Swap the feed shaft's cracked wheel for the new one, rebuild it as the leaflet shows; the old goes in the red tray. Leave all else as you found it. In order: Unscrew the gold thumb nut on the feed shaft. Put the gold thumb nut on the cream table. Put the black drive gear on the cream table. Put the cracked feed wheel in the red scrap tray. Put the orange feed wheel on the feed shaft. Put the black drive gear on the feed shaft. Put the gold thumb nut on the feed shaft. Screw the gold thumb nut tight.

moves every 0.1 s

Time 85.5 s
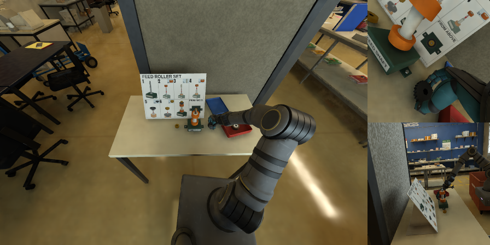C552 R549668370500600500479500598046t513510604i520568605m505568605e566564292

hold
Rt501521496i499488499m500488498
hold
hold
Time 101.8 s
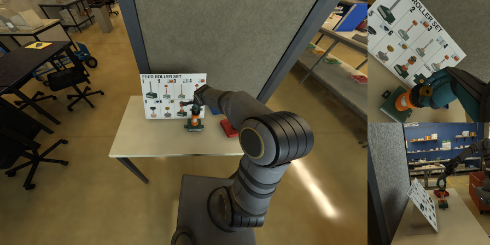C552 R518628369499600498511502599021t513523604i520555605m505557605e541549274

R502500501501562498500
R502500501501569498500
R502500501501573498500
R502500500500574498500
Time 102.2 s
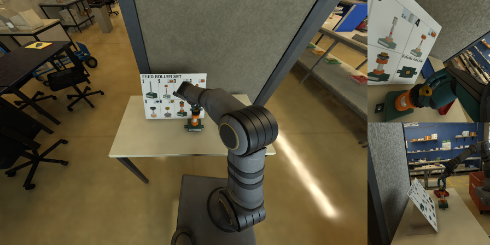C552 R519628369498600500577502564021t513523604i520555605m505557605e533553281

R501500500500574498500
R501500499499562498500t500511497i499495499m500493498
R500501499499533498500t500502500i500499500m500499500
R500500499499498499500t500499500i500501500m500501500
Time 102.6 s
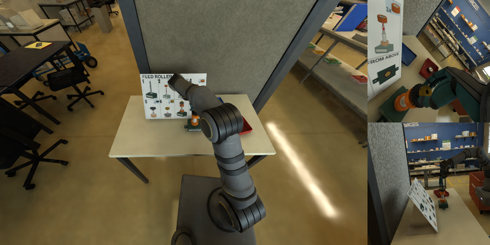C552 R519628369499600500600501510022t513522605i520555605m505557605e525564294

R500500499500465500500t500499500i500502500m500502500
R500500499500443500500t500499500i500502500m500502500
R501500499500431500500t500498500i500503500m500503500
R501499499500427500500t500495500i500505500m500504500
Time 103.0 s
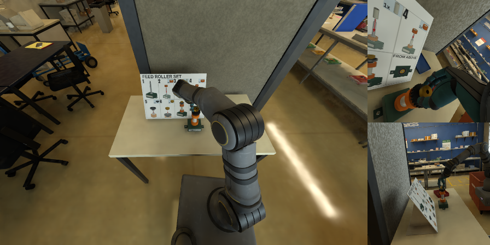C552 R519629369500600499577501564028t513519605i520558605m505560606e530556285

R501499498500427500500t499495500
R500499498501430500500t500497500
R500499499501436501500
R501498501501443501500e527495492
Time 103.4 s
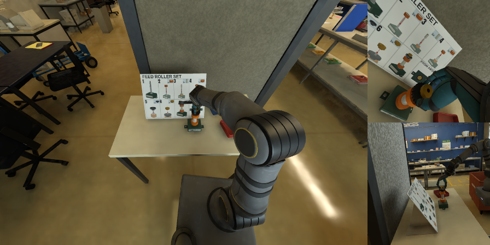C552 R518629368500600498511502599035t513515605i520562605m505563606e539550275

R502498502502447501500
R503498503502449500500
R502498502502448501500
R501498503501444501500
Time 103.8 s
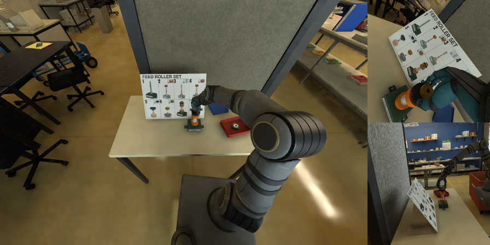C552 R519630368502600499455502589035t513516605i520562605m505563606e549550277

R500497502501437502500
R500496502501431502500
R501496502501427503500
R502497502500425502500t500507500i500495500m500495500
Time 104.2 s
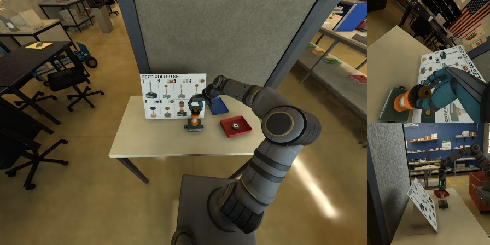C552 R518629369501600500406501534034t513516605i520562605m505563606e563560288

R502499501500425502500
R502501500499440501500i500495500m500495500
R502501500499470501500t500500499i500495500m500494500
R501501500499505500500t499505499i499499500m500498499
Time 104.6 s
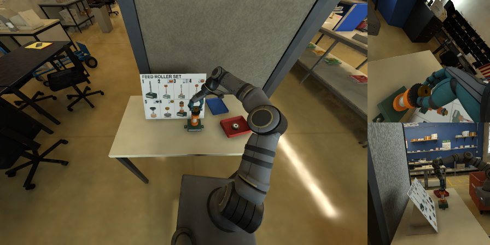C552 R518629369500600500403500477025t514519605i521556605m505556606e565575303

R501500500500537500500t500513497i499496499m500496498
R501500500500558500500t500517496i499495498m500496497
R501500500500569500500i499494498m500495498
R500500500500573500500t502517495i499493498m500494498
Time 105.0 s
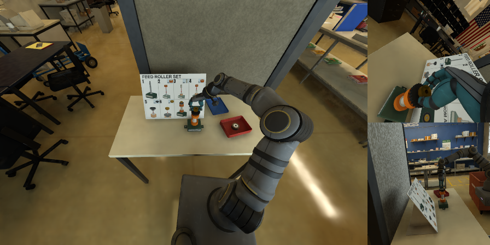C552 R518629369501600499407501537023t512521604i520556605m505556604e565564292

R500501500500574500500t503519495m500493498
R501500500501571500500t504521494i499492498
R501500500501564500500t504520494m500492497
R500499500501557501500
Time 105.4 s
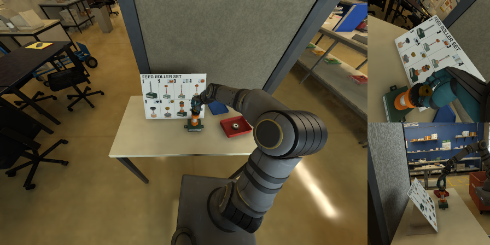C552 R519629369501600498460502592022t512522604i521556605m505557605e551551278

R500499500501553501500t504519494
R499499500501552500500
R499499500501553499500
R500499501501558499500
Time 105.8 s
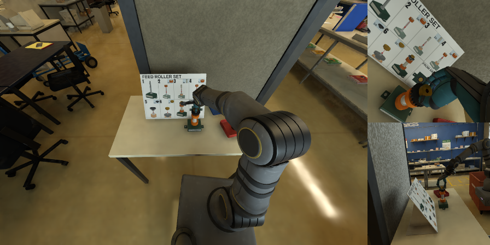C552 R519629369499600498518502598021t512523604i521557605m505558605e540550274

R500499501501565498500i498490497m499490497
R500499502501570498500
R500499502501573498500
R500499501500574498500
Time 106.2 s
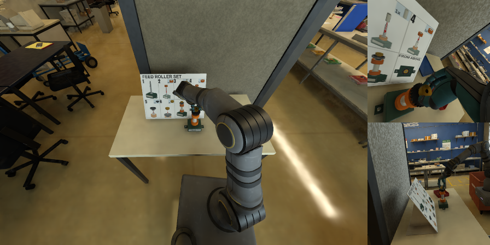C552 R519629369498600500582502558021t513522604i520556605m504557605e532554283

R500499501500574498500t503517495i498491498m501492498
R500499500499552498500t502508498i499496499m500497499
R500499500500521498500t501500500i500501500m500501500e494515516
R500499500500483499500t500499500
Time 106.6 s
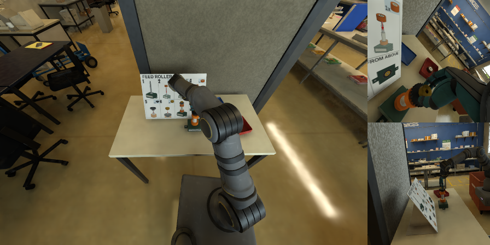C552 R519629369499600500599501510024t513521604i520557605m504558605e525564294

R500499500500455499500t500499500i500502500m500502500
R501499500500437500500t500498500i500502500m500502500
R501499499500429500500t500497500i500504500m500504500
R501499499500427500500t500495500i500504500m500504500
